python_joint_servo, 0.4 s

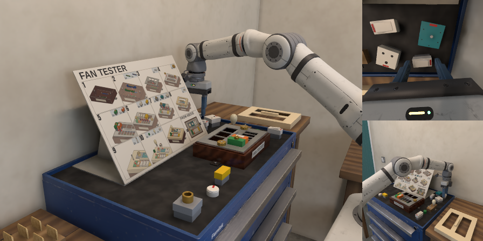R joints 13 52 49 0 79 -114, 753 -158 42, 0 0 -100, 98 19 0, 57. Torso joints 476. Camera 48 828 389, 59 -75 -30, -78 -62 1
arm.servo_j([0.224, 0.913, 0.856, 0.001, 1.372, -1.982])
arm.gripper.move(0.057)
torso.move(0.476)

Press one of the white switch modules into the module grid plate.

arm.servo_j([0.224, 0.914, 0.862, 0.001, 1.365, -1.982])
